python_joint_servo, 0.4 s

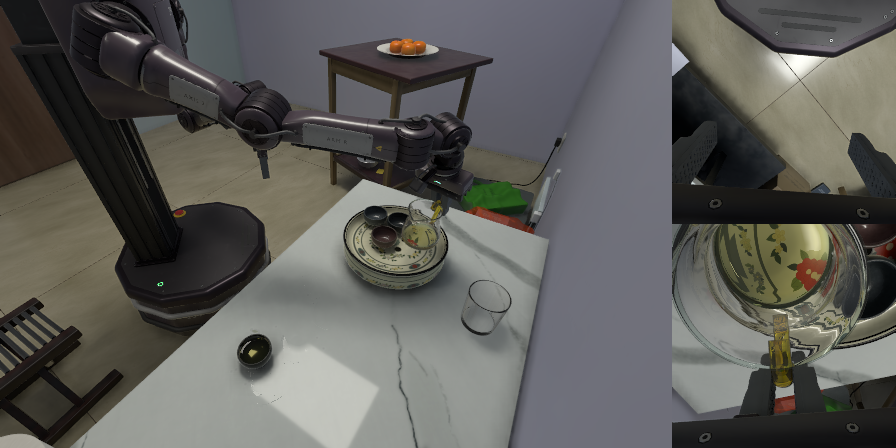R joints 60 18 19 28 -33 -80 -26, 707 -401 152, 22 15 -96, -56 83 0, 13. L joints 0 0 -49 115 0 -115 49, 304 -44 122, 0 0 -100, 0 100 0, 110. Torso joints 442. Camera 343 -941 609, 15 75 -64, 98 -21 -1
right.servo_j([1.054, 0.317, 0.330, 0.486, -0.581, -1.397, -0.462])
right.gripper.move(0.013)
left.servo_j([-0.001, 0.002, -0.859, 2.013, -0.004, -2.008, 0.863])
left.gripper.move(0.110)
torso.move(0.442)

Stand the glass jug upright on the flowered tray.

right.servo_j([1.095, 0.324, 0.283, 0.370, -0.511, -1.324, -0.540])
right.gripper.move(0.000)
